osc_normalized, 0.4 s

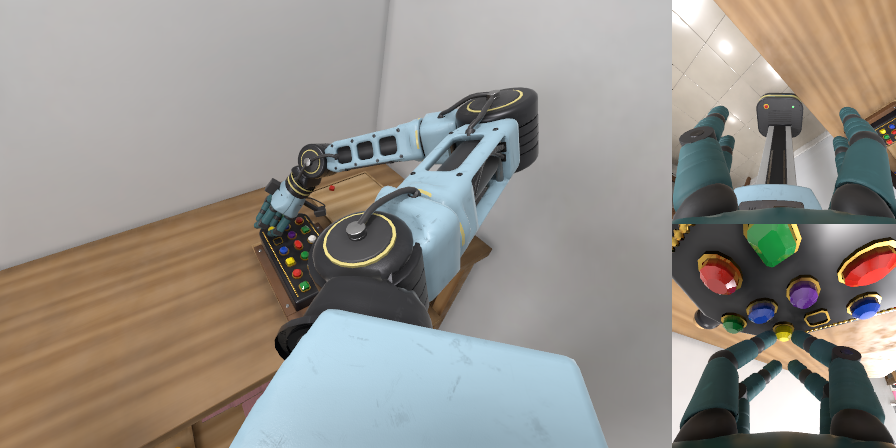R 338 -522 85, 60 14 -79, -22 97 0, 14, tips 19 -15 131, 19 15 131, -19 12 130, -19 -10 130. L 445 -37 347, 0 0 -100, 0 -100 0, 112, tips 19 66 131, 19 -66 131, -19 -66 131, -19 66 131. Base. Head -77 44. Camera 70 -82 565, 15 -70 -70, -98 -22 0

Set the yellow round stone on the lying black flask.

[-0.001, -0.001, -0.002, 0.000, 0.000, 0.000, 0.66, 0.000, -0.020, 0.001, 0.000, 0.035, 0.007, 0.000, 0.019, 0.000, 0.000, -0.031, 0.006, 0.000, 0.000, 0.000, 0.000, 0.000, 0.000, -1.00, 0.000, 0.000, 0.000, 0.000, 0.000, 0.000, 0.000, 0.000, 0.000, 0.000, 0.000, 0.000, 0.000, 0.000, 0.000, 0.000, 0.000]
